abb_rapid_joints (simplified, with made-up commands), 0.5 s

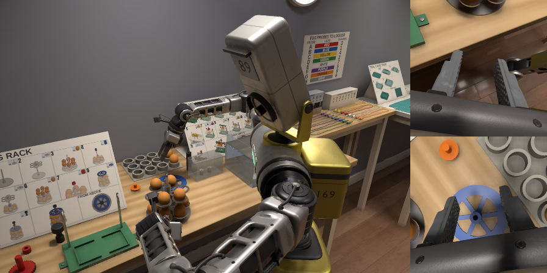R joints 78 85 -81 113 -101 61 19, 454 -382 1008, 46 10 -88, 20 -98 0, 51. L joints 93 57 -110 123 -70 33 -39, 358 65 988, 2 -72 -69, -100 -3 0, 40. Torso joints 458. Base. Camera 197 770 1617, 6 -91 -41, -100 -7 0
T_ROB_R: MoveAbsJ [77.6,85.2,-80.6,112.8,-100.6,60.8,18.7], v10, fine, tool0;
T_ROB_R: g_MoveTo 51.4;
T_ROB_L: MoveAbsJ [92.5,57.3,-110.0,123.2,-70.2,33.4,-39.3], v10, fine, tool0;
T_ROB_L: g_MoveTo 40.4;
Set_torso [457.9];
Set_base [0.0,0.0,0.0];

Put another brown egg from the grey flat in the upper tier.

T_ROB_R: MoveAbsJ [74.7,87.2,-80.5,106.3,-108.1,60.6,34.7], v200, fine, tool0;
T_ROB_L: MoveAbsJ [92.6,57.3,-110.0,123.3,-70.3,33.4,-39.3], v10, fine, tool0;
